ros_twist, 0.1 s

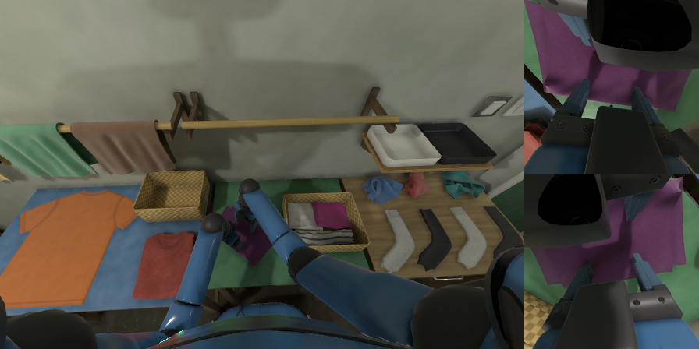R 486 51 803, -16 14 -98, 66 75 0, 75. L 422 103 803, 15 -15 -98, -66 -75 1, 76. Base. Head -3 52. Camera 106 -4 1626, 62 -3 -78, -5 -100 0

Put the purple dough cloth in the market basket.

right_twist: {linear: {x: 0.000, y: 0.000, z: 0.000}, angular: {x: 0.00, y: 0.00, z: 0.00}}
right_gripper: {position: 0.075}
left_twist: {linear: {x: -0.002, y: -0.002, z: -0.007}, angular: {x: 0.00, y: 0.00, z: 0.00}}
left_gripper: {position: 0.073}
cmd_vel: {linear: {x: 0.000, y: 0.000}, angular: {z: 0.00}}
head: {pan: 0.00, tilt: 0.00}
